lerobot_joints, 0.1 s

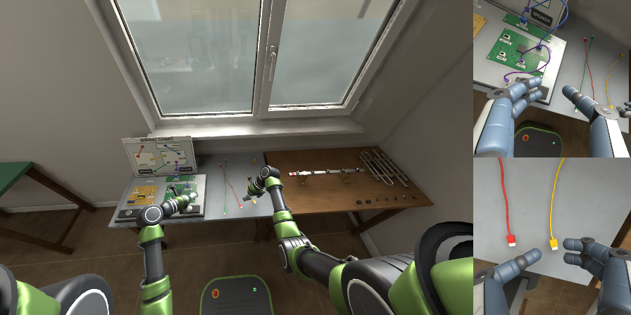R joints -2 14 80 37 -102 71, 554 -138 815, 13 0 -99, 40 -91 5, 29, tips 0 -23 129, 12 23 131, -12 23 131. L joints 13 -15 125 53 -75 82, 504 205 955, 62 -5 -78, 21 -95 23, 31, tips 0 24 145, 12 -24 147, -12 -23 146. Torso joints 664. Base. Camera 112 -6 1668, 67 -5 -74, -7 -100 0
{"right_j1.pos": -2.2, "right_j2.pos": 14.1, "right_j3.pos": 80.4, "right_j4.pos": 37.1, "right_j5.pos": -101.5, "right_j6.pos": 71.1, "right_grip.pos": 23, "right_thumb_x.pos": 0.0, "right_thumb_y.pos": -23.3, "right_thumb_z.pos": 129.1, "right_index_x.pos": 11.5, "right_index_y.pos": 23.0, "right_index_z.pos": 130.6, "right_middle_x.pos": -11.5, "right_middle_y.pos": 22.9, "right_middle_z.pos": 130.5, "left_j1.pos": 13.2, "left_j2.pos": -14.7, "left_j3.pos": 124.7, "left_j4.pos": 53.3, "left_j5.pos": -74.8, "left_j6.pos": 82.0, "left_grip.pos": 25, "left_thumb_x.pos": 0.0, "left_thumb_y.pos": 24.5, "left_thumb_z.pos": 145.5, "left_index_x.pos": 11.5, "left_index_y.pos": -24.3, "left_index_z.pos": 146.8, "left_middle_x.pos": -11.5, "left_middle_y.pos": -23.2, "left_middle_z.pos": 146.2, "t1.pos": 663.6, "forward.pos": 0.0, "left.pos": 0.0, "turn_left.pos": 0.0}

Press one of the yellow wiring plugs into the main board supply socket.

{"right_j1.pos": -1.8, "right_j2.pos": 19.2, "right_j3.pos": 72.5, "right_j4.pos": 36.1, "right_j5.pos": -108.5, "right_j6.pos": 66.9, "right_grip.pos": 19, "right_thumb_x.pos": 0.0, "right_thumb_y.pos": -21.3, "right_thumb_z.pos": 128.1, "right_index_x.pos": 11.5, "right_index_y.pos": 21.0, "right_index_z.pos": 129.6, "right_middle_x.pos": -11.5, "right_middle_y.pos": 20.9, "right_middle_z.pos": 129.5, "left_j1.pos": 13.2, "left_j2.pos": -14.7, "left_j3.pos": 124.7, "left_j4.pos": 53.3, "left_j5.pos": -74.8, "left_j6.pos": 82.0, "left_grip.pos": 25, "left_thumb_x.pos": 0.0, "left_thumb_y.pos": 24.7, "left_thumb_z.pos": 145.5, "left_index_x.pos": 11.5, "left_index_y.pos": -24.9, "left_index_z.pos": 146.9, "left_middle_x.pos": -11.5, "left_middle_y.pos": -22.6, "left_middle_z.pos": 146.3, "t1.pos": 663.6, "forward.pos": 0.0, "left.pos": 0.0, "turn_left.pos": 0.0}
